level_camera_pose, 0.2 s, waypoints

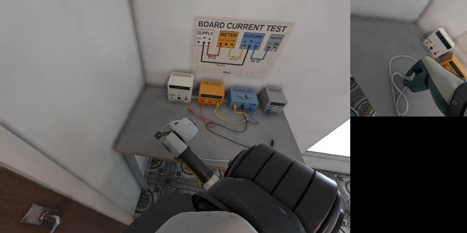R 1 640 421, 0 100 0, -25 0 97, 0, tips 16 37 124, 17 55 126, 6 45 63, -10 43 56, -22 42 51. Base. Head -40 49. Camera 685, 0 75 66, 100 0 0
R500660355500600500475500597000t500500500i500500500m500500500r500500500l500500500 B500500500 E500500

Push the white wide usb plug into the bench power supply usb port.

Rt503514495i502484493 B504509516
